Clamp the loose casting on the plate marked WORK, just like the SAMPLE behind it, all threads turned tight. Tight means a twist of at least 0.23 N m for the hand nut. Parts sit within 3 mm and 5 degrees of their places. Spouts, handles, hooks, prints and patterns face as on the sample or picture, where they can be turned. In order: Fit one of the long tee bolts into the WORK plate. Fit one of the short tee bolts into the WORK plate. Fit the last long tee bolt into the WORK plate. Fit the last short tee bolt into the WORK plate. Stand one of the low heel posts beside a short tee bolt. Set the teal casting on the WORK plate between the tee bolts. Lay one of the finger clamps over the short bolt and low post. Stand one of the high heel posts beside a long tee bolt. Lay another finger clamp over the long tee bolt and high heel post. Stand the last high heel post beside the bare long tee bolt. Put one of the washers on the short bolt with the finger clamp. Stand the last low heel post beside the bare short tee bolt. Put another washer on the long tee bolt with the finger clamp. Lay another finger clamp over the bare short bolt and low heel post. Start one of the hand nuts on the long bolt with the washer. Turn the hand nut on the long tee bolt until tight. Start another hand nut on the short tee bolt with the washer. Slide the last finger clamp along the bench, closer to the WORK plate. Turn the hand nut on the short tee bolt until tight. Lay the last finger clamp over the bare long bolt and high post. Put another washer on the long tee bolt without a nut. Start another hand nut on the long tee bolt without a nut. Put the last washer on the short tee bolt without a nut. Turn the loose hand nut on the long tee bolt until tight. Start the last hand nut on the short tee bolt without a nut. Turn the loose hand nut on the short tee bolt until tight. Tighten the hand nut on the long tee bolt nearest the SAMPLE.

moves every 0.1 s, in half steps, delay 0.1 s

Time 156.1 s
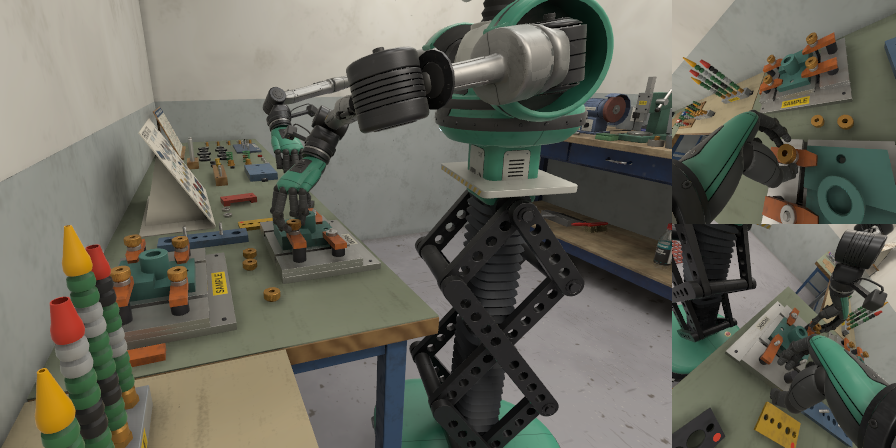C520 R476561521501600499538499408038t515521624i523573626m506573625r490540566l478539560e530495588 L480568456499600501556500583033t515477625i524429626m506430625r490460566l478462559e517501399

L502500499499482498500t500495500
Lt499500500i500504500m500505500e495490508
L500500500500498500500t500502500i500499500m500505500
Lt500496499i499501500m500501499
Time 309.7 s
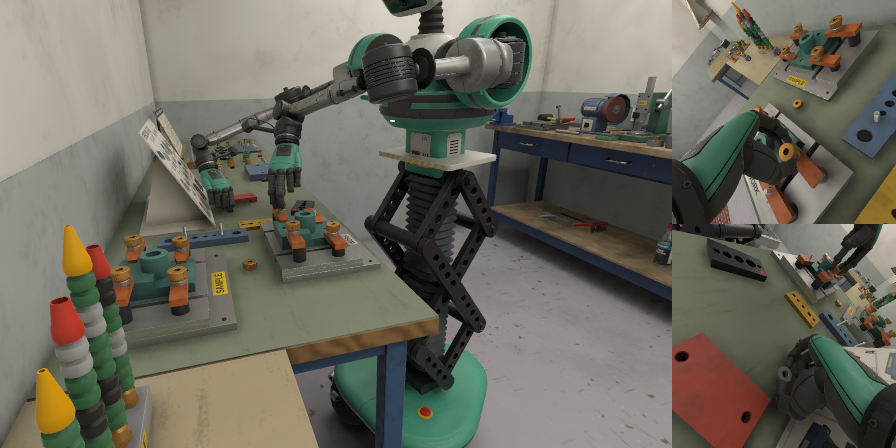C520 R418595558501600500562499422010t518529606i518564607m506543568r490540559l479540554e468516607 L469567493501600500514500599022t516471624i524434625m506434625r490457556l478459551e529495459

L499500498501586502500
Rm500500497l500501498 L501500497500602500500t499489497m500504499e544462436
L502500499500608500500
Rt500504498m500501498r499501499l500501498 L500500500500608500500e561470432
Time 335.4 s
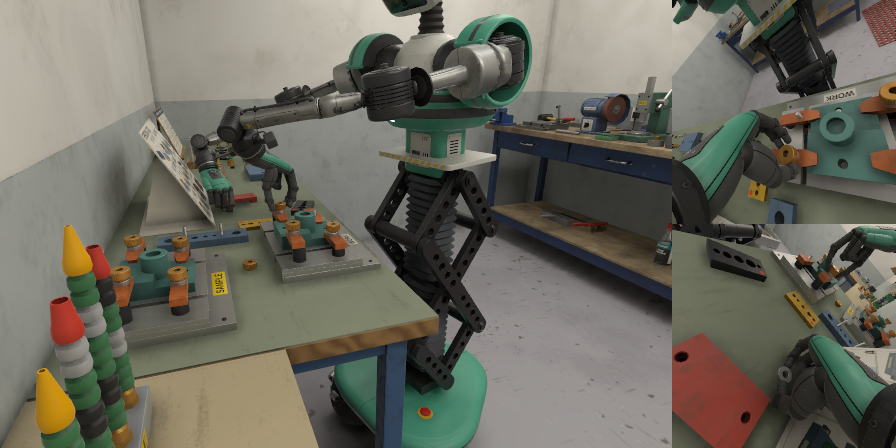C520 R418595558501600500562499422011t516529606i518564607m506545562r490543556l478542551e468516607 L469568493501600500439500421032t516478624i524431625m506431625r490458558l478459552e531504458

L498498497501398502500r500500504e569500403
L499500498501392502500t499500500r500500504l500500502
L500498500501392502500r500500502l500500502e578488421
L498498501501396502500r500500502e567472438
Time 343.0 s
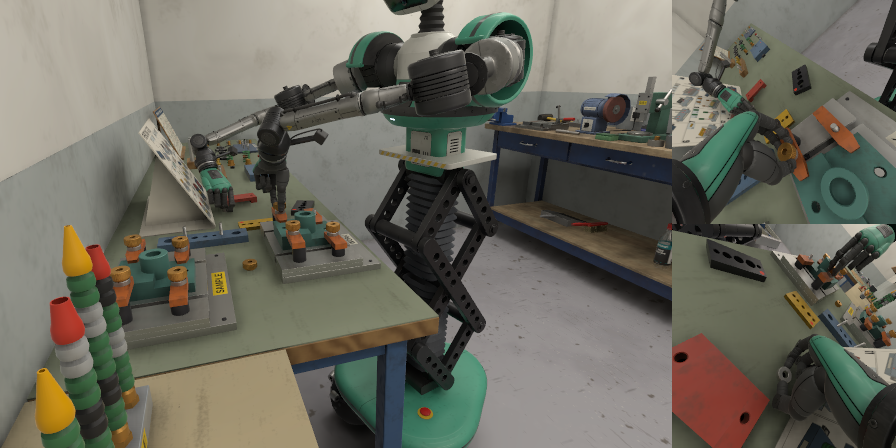C520 R418594558501600500562500422011t516529606i518564608m506545562r490543556l478542551e468515607 L469569492500600501523501403020t516471624i525436625m504437625r490457556l478458551e546500439

R498446501 L500484500i500499500
R502430499 L498472497t499501500i500498500m500498500
R506412498500506500500 L493466474t499501500i500498500m500498500
R510400493500510500500 L484466449500498500500t500502500i500497500m500497500
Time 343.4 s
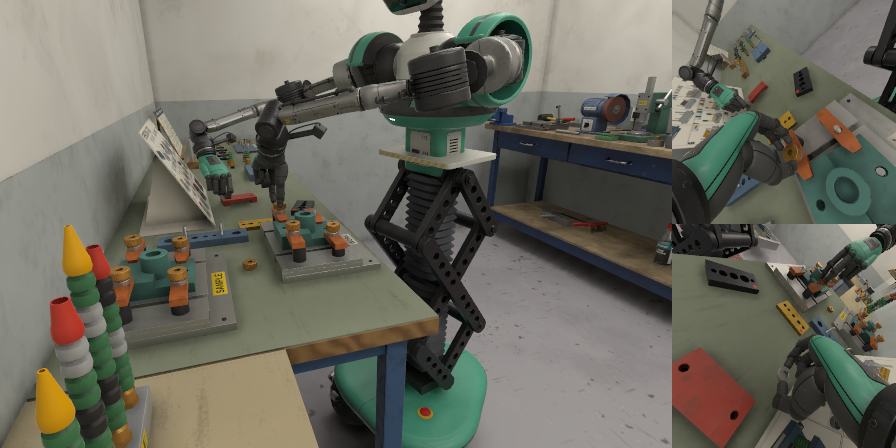C520 R418579558500600500561500421011t516529606i518564608m506545562r490543556l478542551e469509615 L468564490500600500523500403025t516474625i525433625m504434626r490457556l478458551e547498438

R526406478499512498500e509462544 L479476435500486500500t499507500i499493500m501493500r500501502l500501501e507486493
R544422462499514498500e513466542 L478490429499474498500i499495500r500502506l501502505e512486490
R563450447500516500500 L476496430500466500500r500501504l501503505e511492488
R576474437500516500500 L477498431500462500500t500501500m501498500r500501506l501502505
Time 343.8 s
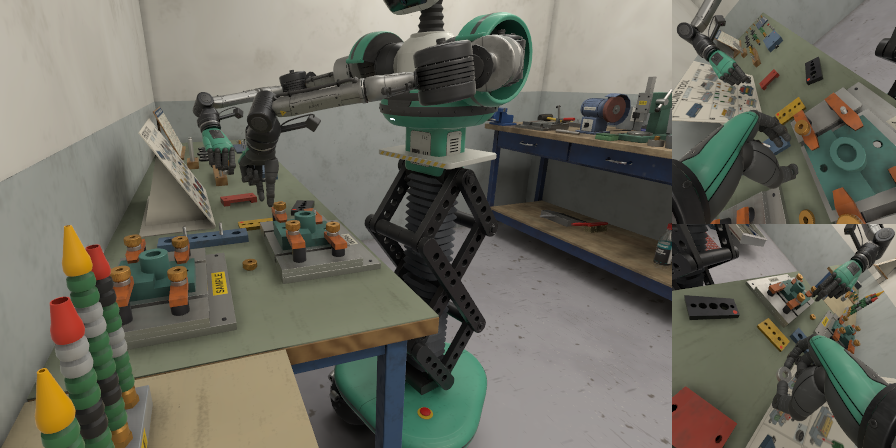C520 R427562550500600500552500415011t516529606i518564608m506545562r490543556l478542551e472502624 L463560476501600501539500408037t515480625i524427625m505427626r490459560l478460555e549495436

R581490433499514498500 L477502431498462501500r500501505l500501504
R581496431499514498500 L477506434498462501500l500499503
R581498431499514498500 L478518436500462500500l501500502
R583498432499514498500 L479528442500462500500r500500501l501500501
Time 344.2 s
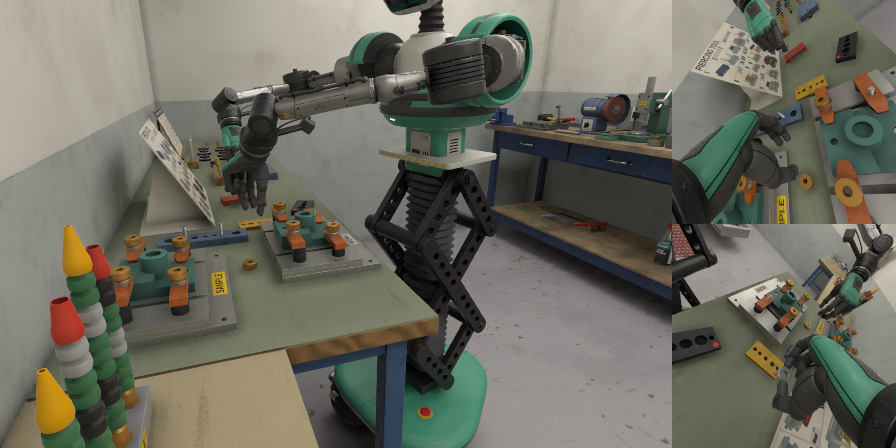C520 R445561535500600500543500410011t516529606i518564608m506545562r490543556l478542551e473503626 L458562461500600500563500423038t515480625i524427625m506427626r490460565l478461559e552496434

R581500433500516500500e495498492 L486544457500462500500
R581500433500516500500 L493556474497464499500
R581498431499514498500 L498552489498470501500e503504498
R583498432499514498500 L499540498498480501500
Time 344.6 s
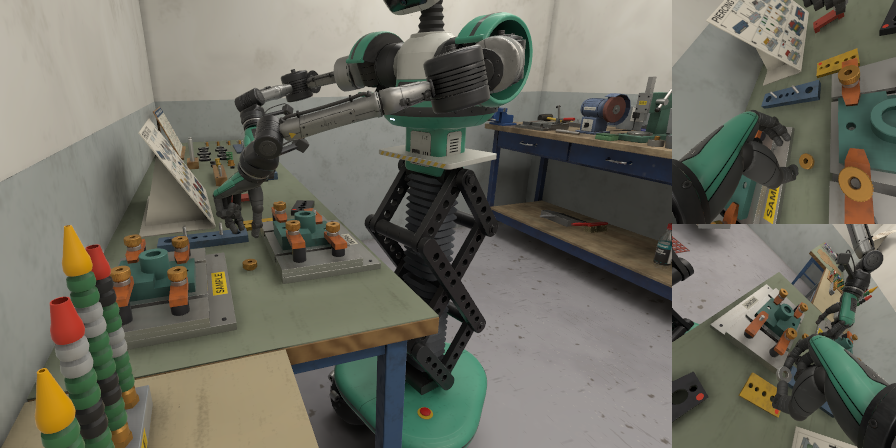C520 R463561520501600501533500405011t516529606i518564608m506545562r490543556l478542551e471503623 L456573455501600500581499442038t515480625i524427625m506427626r490460566l479461559e553498434

R581498433498514501500 L499526498500488500500
R583500432498516501500 L501516502500494500500
R581506431500516500500 L501510502
R576512437500514500500e483520437
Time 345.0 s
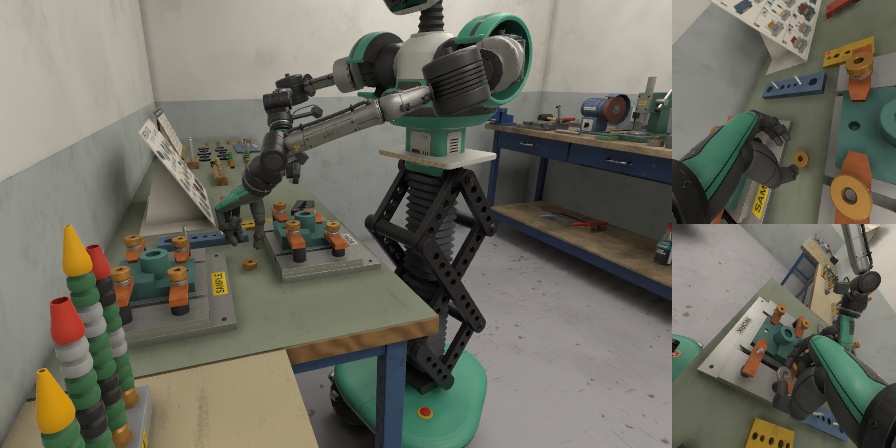C520 R478561507500600500523500403011t516529606i518564608m506545562r490543556l478542551e468506615 L456577455501600500585499447038t515480625i524427625m506427626r490460566l479461559e552499434

R556524454500512500500e490518452 L500502500
R531532475500510500500
R513528491
R503520498
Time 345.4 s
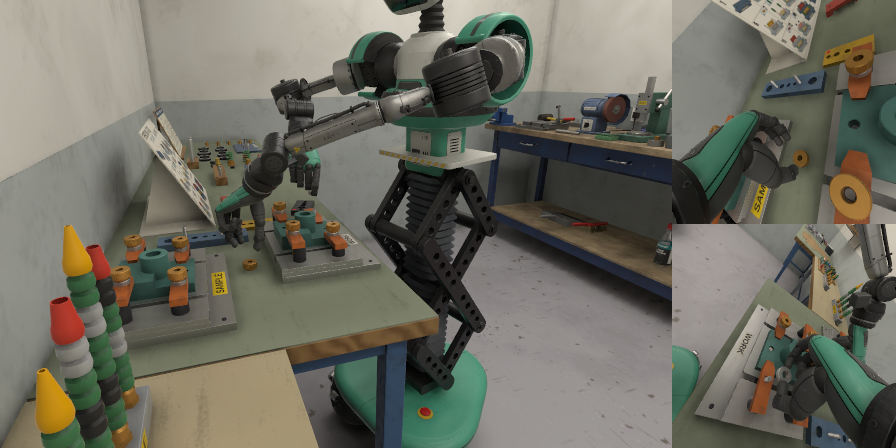C520 R489567499501600501515501401011t516529606i518564608m506545562r490543556l478542551e466511604 L456578454501600500585499447038t515480625i524427625m506427626r490460566l479461559e552499434

R500510500
R498504501
hold
R500500500
hold
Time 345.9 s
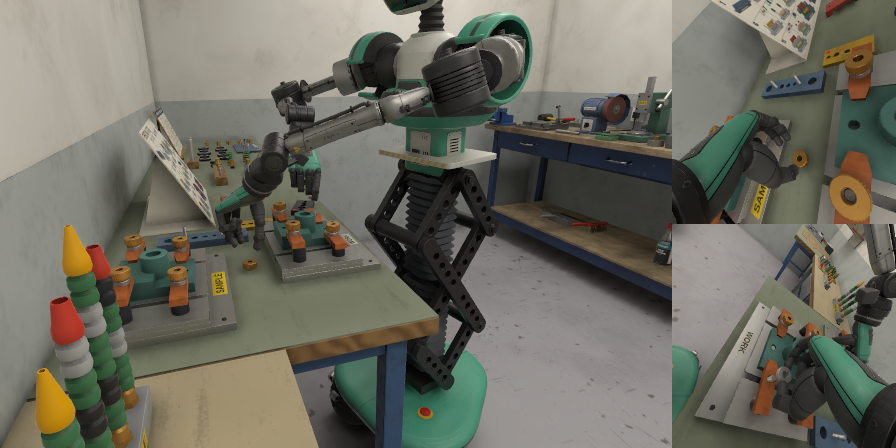C520 R489568499501600501515501401011t516529606i518564608m506545562r490543556l478542551e466512604 L456578455501600500585499447038t515480625i524427625m506427626r490460566l479461559e552499434

hold
R503508501497500499500
R504516500
R503522501 L502510499
R502524499 L503522498501498502500
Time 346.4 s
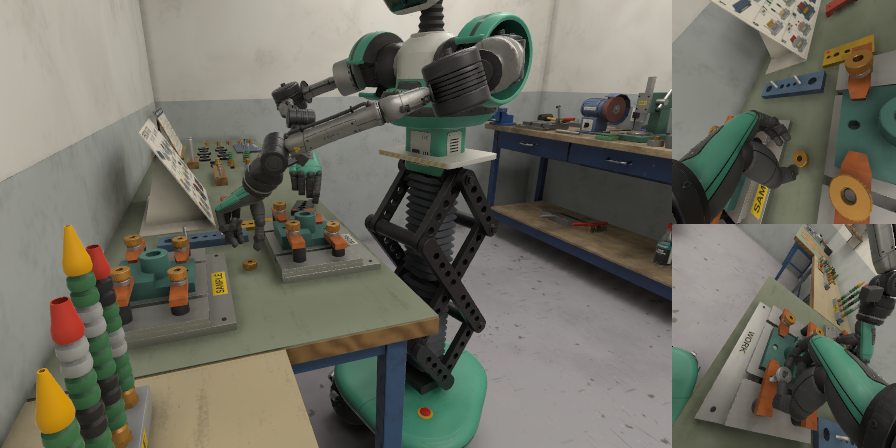C520 R489571499501600499515499401011t516529606i518564608m506545562r490543556l478542551e467513605 L456578455501600500585499447038t515480625i524427625m506427626r490460566l479461559e552499434

R500520500 L503534498
R500514500 L502536499
R500512500 L501532502
R500512500 L500524500t500496500i499502501m500504500
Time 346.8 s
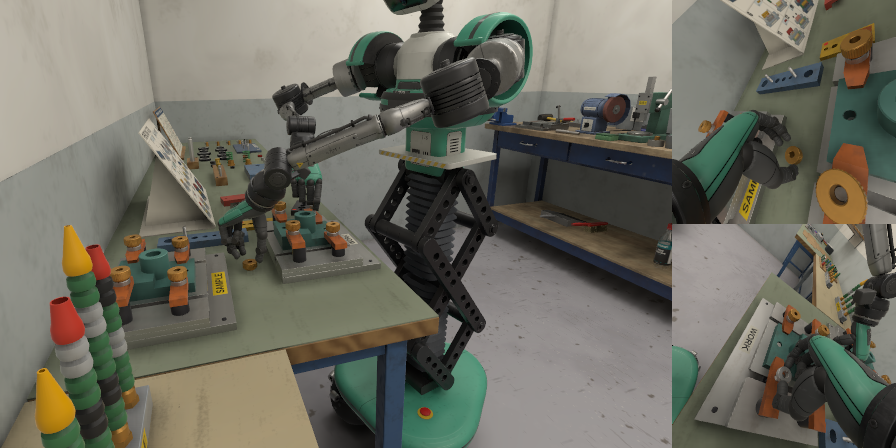C520 R489575498501600500515499401011t516529606i518564608m506545562r490543556l478542551e468515604 L456586454500600501585500448038t515480625i524427625m506427626r490460566l479461559e552504436

R500512500 L500516500t500494500i499504501m500506500
R500510500 L500512500t500498500i500502500m500502500
R500508500 Lt500494499i500504499m500503499
R500506500t499503499i501494497 L501502502t500498500i500505500m500503500
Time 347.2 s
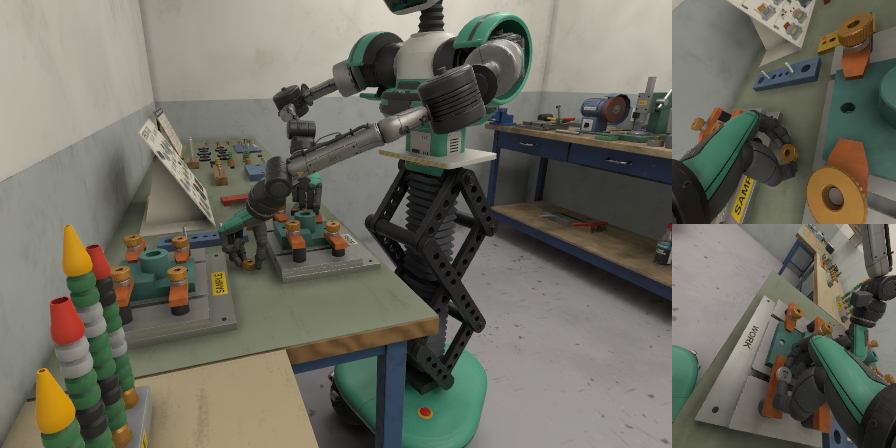C520 R489578498501600499515499401011t516529606i518564608m506545562r490543556l478542551e468516604 L456589454500600500585500448029t515475624i524431625m506431625r490460566l479461559e552506436

R501504502t500501500i501498499 Lt500495500i500505500m500505500
R501502502t500499500i500501500 L500500500t500501500i500505500m500505500
R500502500t500498500i500501500 Lt500498499i500502499m500501499
Rt500498500i499502500 Lt500493498i499503499m500502499r500500499l500500499
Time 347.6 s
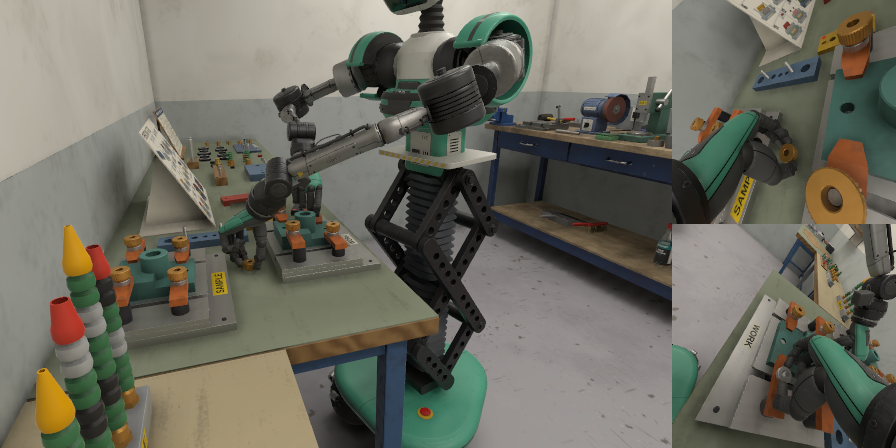C520 R489578499501600499515499401013t516528607i518565608m506545562r490543556l478542551e468516604 L456589454500600500585500448025t515475625i524435626m506435626r490460566l479461559e552506436

Rt500497500i500502500 Lt501487497i499504498m500503498r500500497l500500497
Rt499495500i499505500m500499502r500499501l500499501 Lt501487497i499505498m500504498l501500497
Rt500496500m500499505r500499502 Lr500500497
Rm500500506r500498506l500499504 Lt501489498i499506499r500500497l501499498
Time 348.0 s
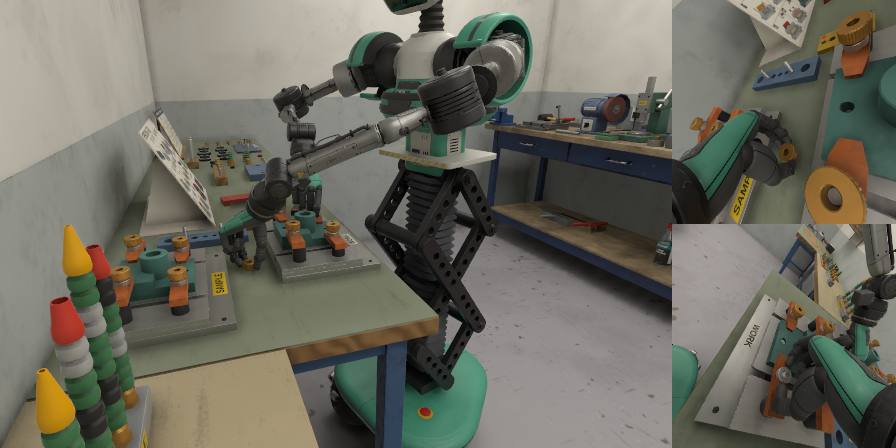C520 R489578498501600499515499401019t515523607i517570608m506544565r490542557l478541551e468516604 L456589454500600500585500448023t515472624i524434625m506434625r490460563l479461557e552507436

R501492502t501500500m500500506r500499504l501499504 L500490500m500505499l500500498
R501480502m500500506r500498504l501499506 L500476500r500500497l500500498
R500464500m500499505r500498503 L500456500l500500498e507468488
R498450501r500499503l500499504 L502438499m500505498r500499497l500499498e509456485
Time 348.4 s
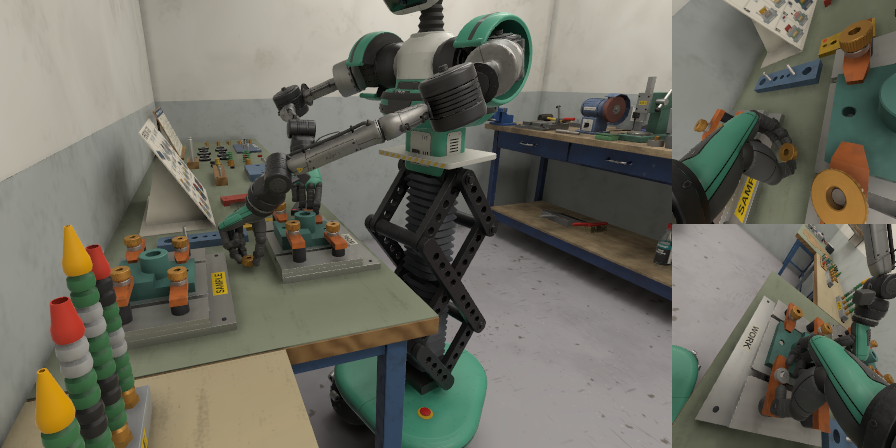C520 R489576499501600500515499401020t516523607i517571608m506544572r490540562l479540557e468516604 L456585454500600500585500448023t515472624i524434626m506434625r490460560l479461554e552505436

R490440514500502500500r500500502l500500502 L501430502500492500500
R477436534500506500500m500500501 L503438505500480500500
R462448555500510500500r500501501 L505446508500470500500r500499498l500499499
R451468572500514500500r500501501 L508454512500464500500
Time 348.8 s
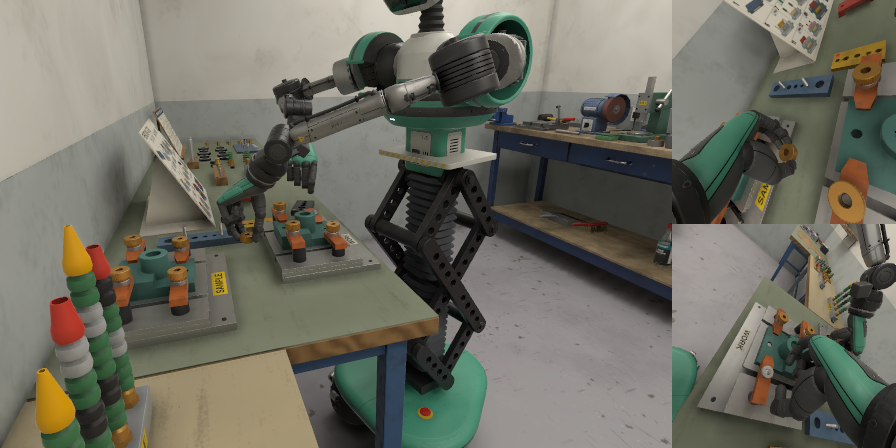C520 R484562505500600499511499401019t516523607i517571608m506544574r490540565l478539559e468508613 L457571455500600500591500459023t515472624i524434625m506435625r490459557l478459552e555492432

R447486580502514499500r500501501 L513458516500462500500e503422501
R446496578502514499500r500500501 L516464521500462500500t501489497r500499499l500499499e508432502
R446500578500514500500 L519470526502462499500e508454502
R444500579500514500500 L521476529502462499500e507464503
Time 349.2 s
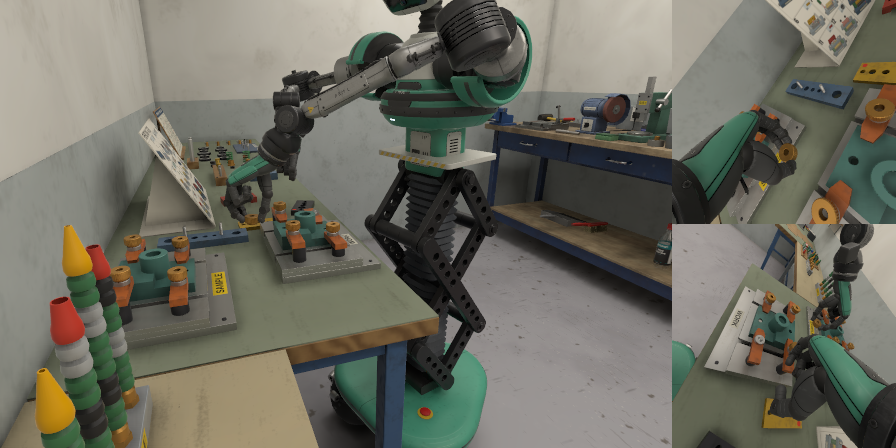C520 R474560520501600499501499400019t516523607i517571608m506544574r490540566l478539559e473503626 L459564458500600500599500483023t515472624i524434625m506434625r490458556l478458551e556480432

R444500579500516500500 L523482533500462500500e506478501
R444500579500516500500 L524486534500460500500e503490501
R450500570502512499500 L524490534500460500500e498490504
R461500554502510499500 L524496534500462500500
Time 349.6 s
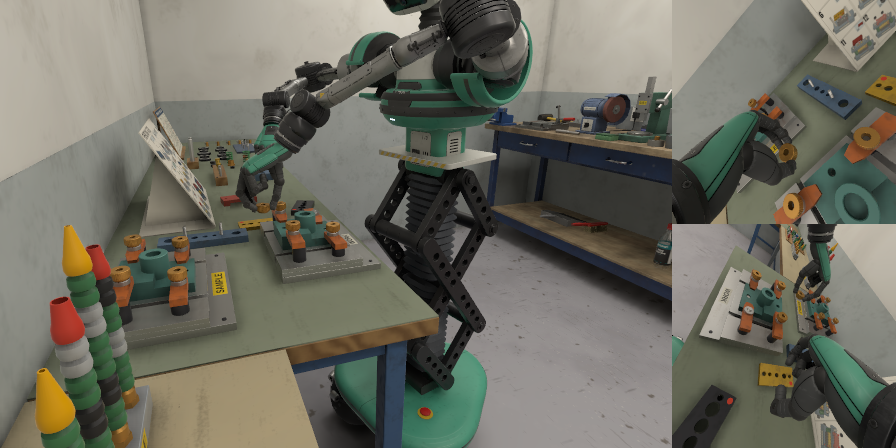C520 R460560539500600499489499401019t516523607i517571608m506544574r490540566l478539559e485495642 L465560466500600500599500515023t515472624i524434626m506434625r490458556l478458551e557475432

R473500536 L526498536502462499500
R485498521500504500500 L526496536503462501500
R493500512 L527500535500462500500
R496500505 L527500535500462500500
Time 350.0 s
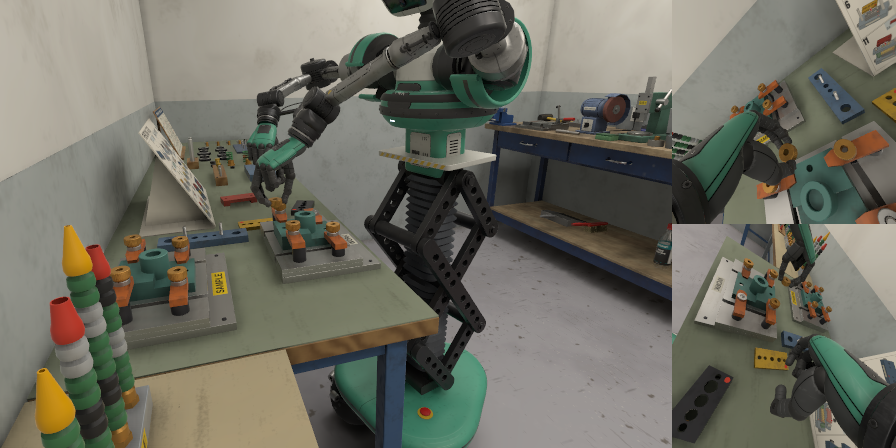C520 R456560545501600499486499401019t516523607i517571608m506544574r490540566l478539559e488493645 L471560474500600500591500542023t515472624i524434626m506434625r490458556l478458551e554475434

L526500536502462499500
L526500536502462499500e467500523
L526500536499462498500e464498528
L526500536499464498500e463500531
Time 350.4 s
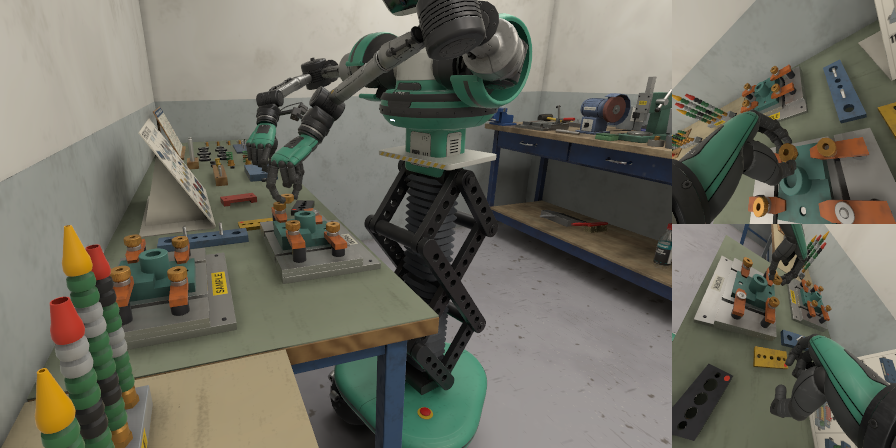C520 R456560545501600499485499401019t516523607i517571608m506544574r490540566l478539559e488492645 L477559481500600500575500567023t515472624i524434626m506434625r490458556l478458551e547475439

L528502536502464499500e466510529
L526500536500462500500e466512529
L526500536500462500500e466512532
L526500536500462500500e468508532
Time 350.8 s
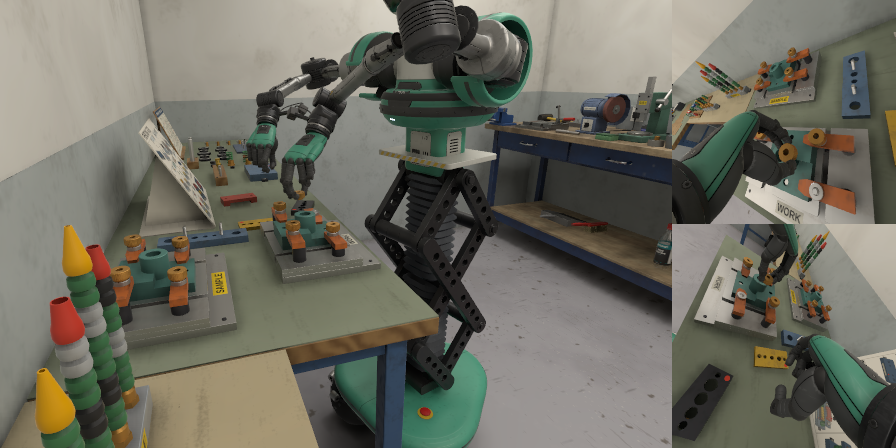C520 R456560545501600499486499401019t516523607i517571608m506544574r490540566l478539559e488493645 L482560489500600500553500585023t515472624i524434626m506434625r490458556l478458551e540478445

L527502535502464499500
L527504535502464499500
L522506531499466498500
L515506524499474498500
